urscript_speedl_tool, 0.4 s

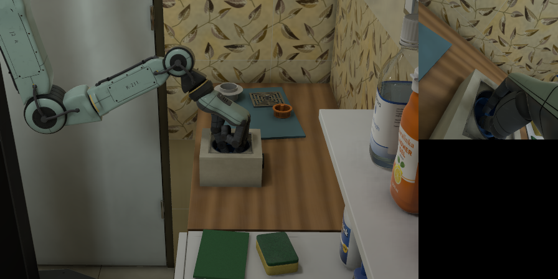R 49 753 1316, 0 99 -13, 97 -3 -22, 0, tips 21 43 148, 23 68 150, 7 49 76, -14 48 69. Camera 809, 0 48 88, 100 1 0

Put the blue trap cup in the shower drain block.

speedl(in_tool([0.004, -0.001, 0.025, 0.01, 0.02, 0.00]), a=5)
rq_move(255)
set_thumb([0.000, 0.000, 0.000])
set_index([0.000, 0.000, 0.000])
set_middle([0.000, 0.000, 0.000])
set_ring([0.000, 0.000, 0.000])
